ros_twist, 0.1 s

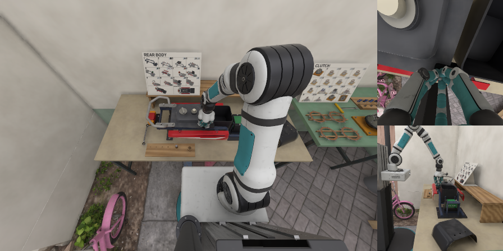R 483 78 191, 0 0 -100, -65 -76 0, 7, tips 0 -11 147, 9 -6 146, 9 6 147, -3 12 147, -10 -6 146. Base. Head 0 57. Camera 12 187 906, 54 0 -84, 0 -100 0

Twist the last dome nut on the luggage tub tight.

twist: {linear: {x: 0.002, y: -0.002, z: 0.011}, angular: {x: 0.00, y: 0.00, z: 0.00}}
gripper: {position: 0.000}
thumb: {thumb_x: 0.000, thumb_y: -0.060, thumb_z: 0.029}
index: {index_x: 0.050, index_y: -0.050, index_z: 0.029}
middle: {middle_x: 0.080, middle_y: 0.040, middle_z: 0.040}
ring: {ring_x: -0.010, ring_y: 0.081, ring_z: 0.040}
little: {little_x: -0.062, little_y: -0.028, little_z: 0.041}
cmd_vel: {linear: {x: 0.000, y: 0.000}, angular: {z: 0.00}}
head: {pan: 0.00, tilt: 0.00}
